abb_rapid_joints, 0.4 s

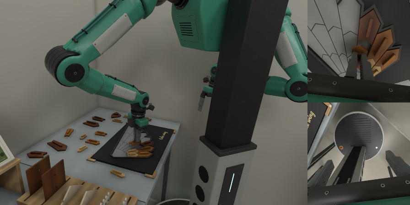R joints -40 3 -18 132 0 -91 9, 176 -131 179, -3 15 -99, 12 -98 -16, 110. L joints -15 51 -54 115 14 -65 -13, 174 269 60, 0 1 -100, -96 -27 0, 7. Torso joints 945. Base. Camera -623 543 561, 86 -38 -34, -38 -92 7
T_ROB_R: MoveAbsJ [-40.5,3.3,-18.0,132.3,-0.1,-91.5,9.1], vmax, fine, tool0;
T_ROB_R: g_MoveTo 110.0;
T_ROB_L: MoveAbsJ [-15.2,50.7,-53.9,115.0,14.4,-64.9,-13.0], vmax, fine, tool0;
T_ROB_L: g_MoveTo 7.1;
Set_torso [944.6];
Set_base [0.0,0.0,0.0];

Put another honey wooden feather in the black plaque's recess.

T_ROB_L: MoveAbsJ [-15.2,50.9,-54.4,114.0,14.2,-63.7,-14.2], vmax, fine, tool0;
T_ROB_L: g_MoveTo 6.4;
